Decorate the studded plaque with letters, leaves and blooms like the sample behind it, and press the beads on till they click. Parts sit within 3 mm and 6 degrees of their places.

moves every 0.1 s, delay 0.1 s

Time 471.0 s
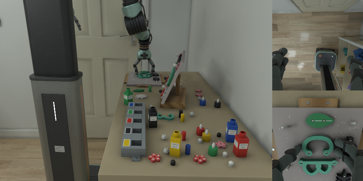C519 R513598612501600502600499503074t500454646i512545647m488545646e500518535 L384534673500600500599500490126t500575645i512426647m488426647e374501598

R499490499
R499486499500497500500
R500485499500493500500
R500486497500486500500
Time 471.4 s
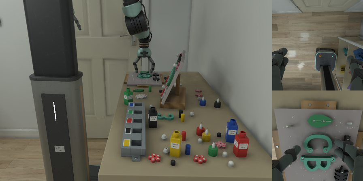C519 R513594612501600503600499505075t500454646i512545647m488545646e501517534 L384534673500600500599500490126t500575645i512426647m488426647e374501598

R499487495499478500500
R498487493499470500500
R497485491500463500500
R497484488500460500500
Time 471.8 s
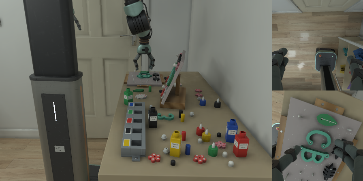C519 R513589610500600502592499539075t500454646i512545647m488545646e503516532 L384534673500600500599500490126t500575645i512426647m488426647e374501598

R496483488499459500500
R496483488499459499500
R496484488499460499500
R495485487499459500500
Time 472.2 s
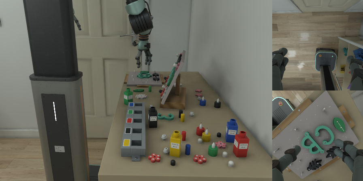C519 R511582606500600501555499583075t500454646i512545647m488545646e506515527 L384534673500600500599500490126t500575645i512426647m488426647e374501598

R494485487500459500500
R495486487500459499500
R495487489500461499500
R496490492499467500500
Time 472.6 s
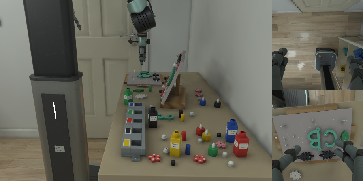C519 R509576601500600501500499600075t500454646i512545647m488545646e508513521 L384534673500600500599500490126t500575645i512426647m488426647e374501598

R497493494499474500500
R498496496500481500500
R498498498500489500500
R499498499500495500500
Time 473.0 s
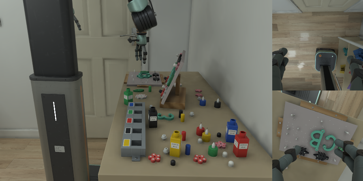C519 R508574599500600500466500594075t500454646i512545647m488545646e509512519 L384534673500600500599500490126t500575645i512426647m488426647e374501598

hold
hold
hold
B496500498
B486499493
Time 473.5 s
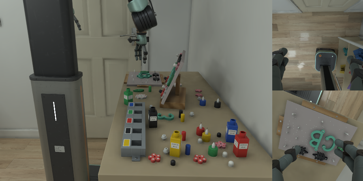C519 R508574599500600500464500593075t500454646i512545647m488545646e509512519 L384534673500600500599500490126t500575645i512426647m488426647e374501598

B471499486
B456499479
B444499474
B439499472
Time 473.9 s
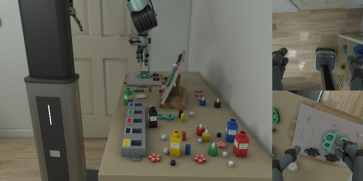C519 R511574582500600499468501595075t500454646i512545647m488545646e508512505 L390534662500600499599500485126t500575645i512426647m488426647e376501589

B439499471
R499500502 B443499472
B451499476
B465499483
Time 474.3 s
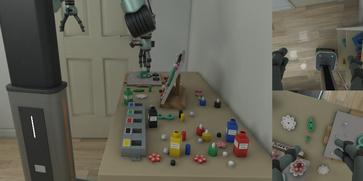C519 R512574548500600501476499597075t500454646i512545647m488545646e504512473 L399533637500600500597500477126t500575645i512426647m488426647e379501568

B479500490
B491499495
B488498493
B474495486
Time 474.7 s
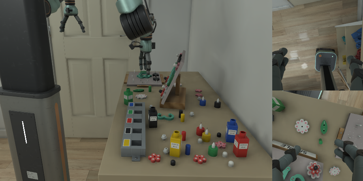C519 R512574537500600501479499598075t500454646i512545647m488545646e501512460 L401533630500600500597500475126t500575645i512426647m488426647e379501559

B458493479
B446490474
B439489471
B438489470
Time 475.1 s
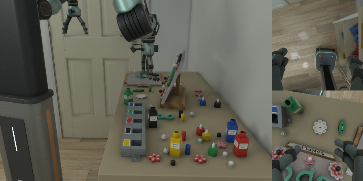C519 R514574514500600500485500599075t500454646i512545647m488545646e499512439 L409534613500600499595500469126t500575645i512426647m488426647e382502545

B443490471
B453492475
B465494482
B480497489
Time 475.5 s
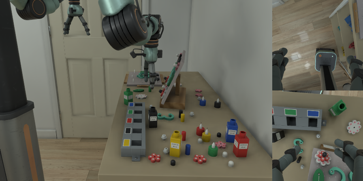C519 R515574482500600501493499600075t500454646i512545647m488545646e493512409 L417533588500600500592500461126t500575645i512426647m488426647e386501524

hold
hold
hold
hold
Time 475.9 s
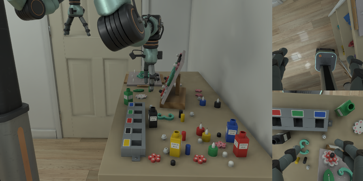C519 R514574479500600500494500600075t500454646i512545647m488545646e491512402 L418534587500600500592500460126t500575645i512426647m488426647e386501519

hold
hold
hold
hold
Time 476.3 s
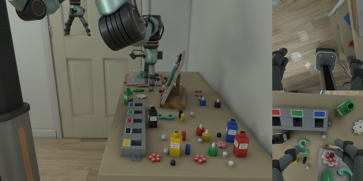C519 R514574478500600500494500600075t500454646i512545647m488545646e491512402 L418534586500600500592500460126t500575645i512426647m488426647e386501519

hold
hold
R500500499500497500500t500498500i500502500m500502500
R500501496500493500500
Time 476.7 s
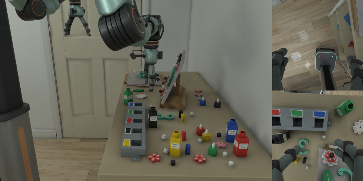C519 R515574479500600500494500600075t500454646i512545647m488545646e491512402 L419534587500600500592500460126t500575645i512426647m488426647e386501519

R503505492500486500500
R507510489500479500500
R513518483500471500500
R517524478500465500500
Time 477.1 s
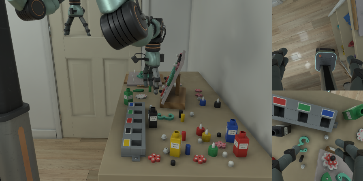C519 R517577476500600500470500596078t500452646i512547647m488547646e493511400 L418534586500600500592500460126t500575645i512426647m488426647e386501519

R520529475500463499500
R520530476500464499500
R517527479500468500500
R513522484500474500500
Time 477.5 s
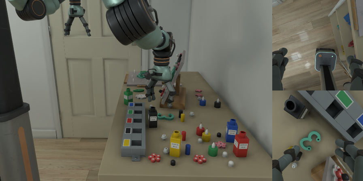C519 R525590466500600500427500569078t500452646i512547647m488547646e497507395 L419534587500600500592500460126t500575645i512426647m488426647e386501519

R507515490500483500500
R503510495500490500500
hold
R499500500501499499500
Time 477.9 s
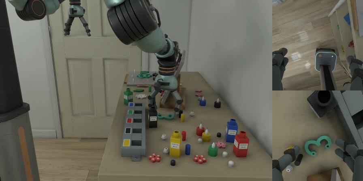C519 R528596462499600500414500551078t500452646i512547647m488547646e498507396 L419534587500600500592500460126t500575645i512426647m488426647e386501519

hold
R499499499
R499500499
R499503500499499500500
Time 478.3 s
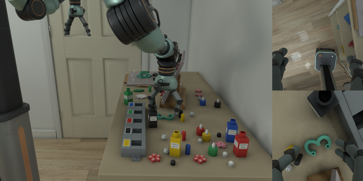C519 R528596462500600500414500551078t500452646i512547647m488547646e498507395 L419534587500600500592500460126t500575645i512426647m488426647e386501519

R499507500
R499509500
R499509500
R499507500
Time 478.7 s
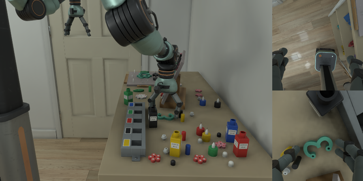C519 R528600462500600499413500550078t500452646i512547647m488547646e496509398 L419534587500600500592500460126t500575645i512426647m488426647e386501519

R499505499
hold
hold
hold
Rt500506500i500495500m500494500
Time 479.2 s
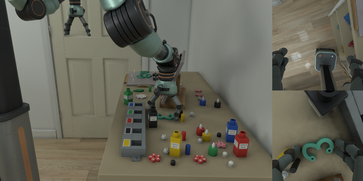C519 R528601462500600500413500550078t500452646i512546646m488547646e495509398 L419534587500600500592500460126t500575645i512426647m488426647e386501519

hold
Rt500505500i500495500 L499499499
Rt500504500i500495500m500495500
Rt500504500i500495500m500495500
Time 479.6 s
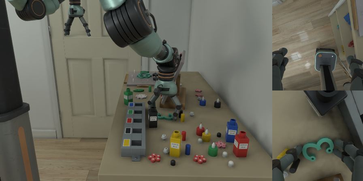C519 R528601463500600500413500550069t500457646i512544646m488542646e495509398 L418534587500600500592500460126t500575645i512426647m488426647e386501519

Rt500504500i500495500m500495500
Rt500499500i500495501m500495501
Rt500502499i500498500m500498500
Rt500506499i500496500m500496500
Rt500511499i500494500m500494500
R500498499
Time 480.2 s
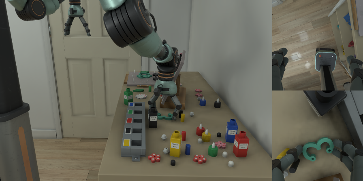C519 R528601463500600500413500550065t500459645i512541646m488540646e495509398 L418534587500600500592500460126t500575645i512426647m488426647e386501519

R500493499i500492499m500492499
R498487500500503500500i500491499m500491499
R496484501500510500500t500509499
R492481502500519500500
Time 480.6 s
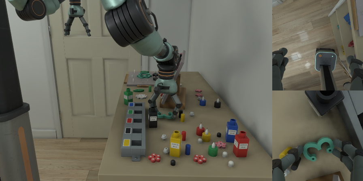C519 R528599463500600500414500551063t500460645i512541646m488539646e496508397 L419534587500600500592500460126t500575645i512426647m488426647e386501519

R486476505500528500500
R481470508500534500500
R478467509500539500500
R476467510500542500500
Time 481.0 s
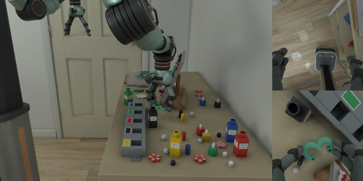C519 R523590465500600500437500578063t500460645i512541646m488539646e497506394 L419534587500600500592500460126t500575645i512426647m488426647e386501519

R476469510500542500500
R479474508500538500500
R484480506500533500500
R489487503500525500500
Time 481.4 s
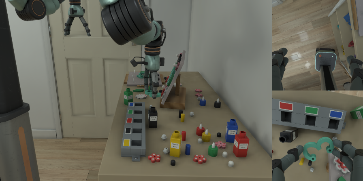C519 R515577469500600500489500599063t500460645i512541646m488539646e494507393 L419534587500600500592500460126t500575645i512426647m488426647e386501519

R494494501500516500500
R497498500500509500500
hold
hold
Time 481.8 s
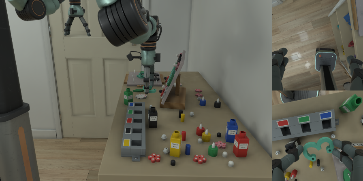C519 R512574470500600500516500599063t500460645i512541646m488539646e493508393 L419534587500600500592500460126t500575645i512426647m488426647e386501519

hold
B503501502
B511503508
B523505517
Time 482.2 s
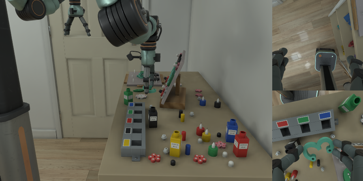C519 R512574471500600500516500599063t500460645i512541646m488539646e493508393 L418534587500600500592500461126t500575645i512426647m488426647e386501519

R499499503 B535509526
B545512532
B553514538
B558515542
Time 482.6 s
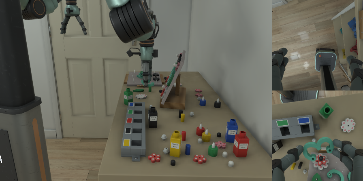C519 R510574499500600500507500600063t500460645i512541646m488539646e499508422 L407534606500600500595500470126t500575645i512426647m488426647e381501536

B559517544
B560517545
B556516542
B551514538
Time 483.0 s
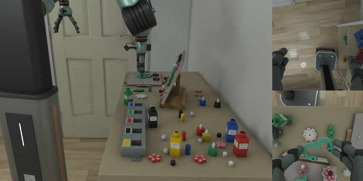C519 R504574538500600500494500600063t500460645i512541646m488539646e503508458 L388534631500600499598500482126t500575645i512426647m488426647e371501557

B544512532
B533508525
B521505516
B510503508
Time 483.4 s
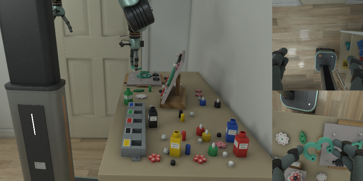C519 R498574560500600499487501599063t500460645i512541646m488539646e503508478 L375534645500600499599500489126t500575645i512426647m488426647e365501568

hold
hold
hold
hold
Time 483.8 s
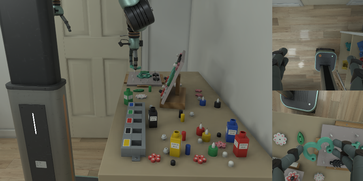C519 R498574560500600500486500599063t500460645i512541646m488539646e503507482 L374533644500600500599500490126t500575645i512426647m488426647e364501570

hold
hold
hold
hold
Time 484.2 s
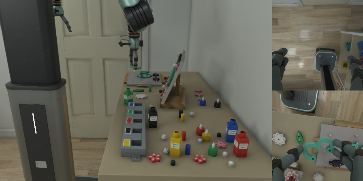C519 R498574562500600500486500599063t500460645i512541646m488539646e503508482 L374534645500600499599500490126t500575645i512426647m488426647e364501570

hold
hold
R499499500500503500500
R500500501500508500500
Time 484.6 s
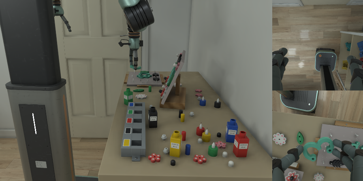C519 R498574561500600500487500599063t500460645i512541646m488539646e503508482 L374534644500600500599500490126t500575645i512426647m488426647e364501570

R501500502500515500500
R502501502500523500500
R503503505501531500500
R505505508501537500500
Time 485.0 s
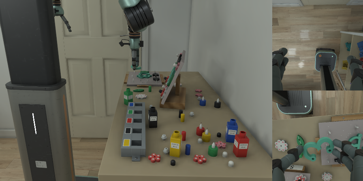C519 R499575563500600500519500598063t500460645i512541646m488539646e503508484 L374534645500600500599500490126t500575645i512426647m488426647e364501570

R507506511501540500500
R508508513501542500500
R509509515501542500500
R510511516500542500500
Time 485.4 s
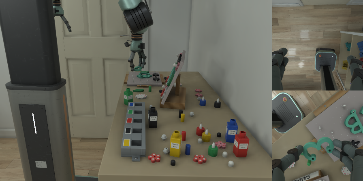C519 R502578567500600501564499577063t500460645i512541646m488539646e502510487 L374534645500600500599500490126t500575645i512426647m488426647e364501570

R511512517500542500500
R511514519501543500500
R511515520501543500500
R512515520501542500500
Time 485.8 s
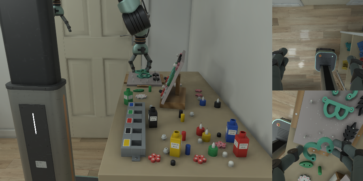C519 R507584575500600501597500526063t500460645i512541646m488539646e501512495 L374534645500600500599500490126t500575645i512426647m488426647e364501570

R511515518501539500500
R510514516501537500500
R507512511501530500500
R504508506500522500500
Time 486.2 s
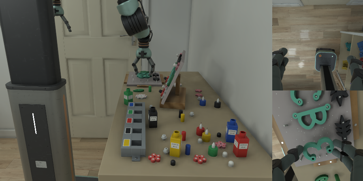C519 R512591583500600501595500468063t500460645i512541646m488539646e498514506 L374534645500600500599500490126t500575645i512426647m488426647e364501570

R501507502500513500500
R500506501501507500500
R499504499
hold
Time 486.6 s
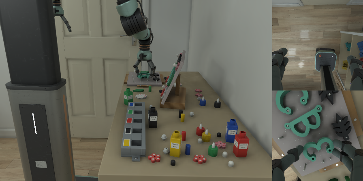C519 R512594584500600502589501455063t500460645i512541646m488539646e498515507 L374534645500600500599500490126t500575645i512426647m488426647e364501570

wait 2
R500500499
R500502499
R500503499
R499503499
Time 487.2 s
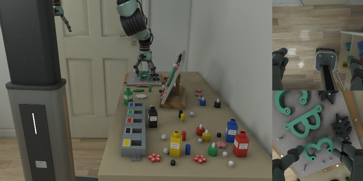C519 R512595584500600502590501456063t500460645i512541646m488539646e497515507 L374534645500600500599500490126t500575645i512426647m488426647e364501570

R499502499
R499502499
hold
hold
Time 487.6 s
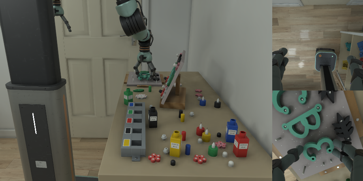C519 R512596584500600502590501456063t500460645i512541646m488539646e497515508 L374534645500600500599500490126t500575645i512426647m488426647e364501570

hold
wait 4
R499501499
R499503499
R499504499
